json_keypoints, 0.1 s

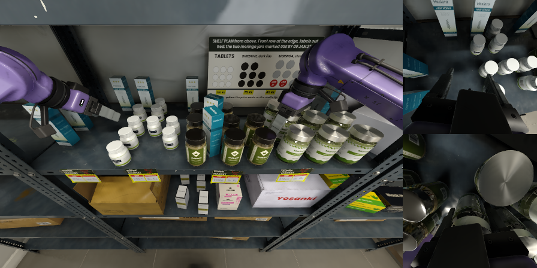R 497 -266 1280, 6 8 -99, 59 -81 -3, 65. L 513 315 1321, 61 -18 -77, -30 -95 -2, 75. Base. Head 0 40. Camera 135 0 1553, 77 0 -64, 0 -100 0
{"right": {"points": [489.5, -276.4, 1399.8, 471.5, -232.0, 1281.8, 521.6, -300.9, 1279.0]}, "left": {"points": [439.2, 336.3, 1413.4, 498.4, 269.9, 1319.9, 527.0, 360.4, 1321.9]}, "base": [0.0, 0.0, 0.000], "head": [0.000, 0.698]}

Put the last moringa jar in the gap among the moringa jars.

{"right": {"points": [495.8, -271.0, 1390.3, 472.5, -238.7, 1270.4, 520.2, -302.1, 1270.3]}, "left": {"points": [502.5, 304.8, 1413.8, 574.2, 242.3, 1326.5, 593.9, 335.2, 1327.8]}, "base": [0.2, 0.0, 0.000]}
